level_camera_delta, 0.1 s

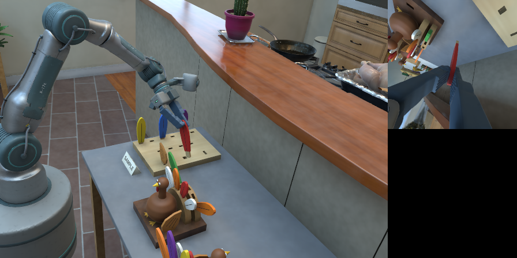R 23 675 1144, 58 64 -49, 60 6 79, 7. Base. Camera 912, 4 52 86, 100 -9 0

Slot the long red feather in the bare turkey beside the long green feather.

R493494457498518495494 B500500500
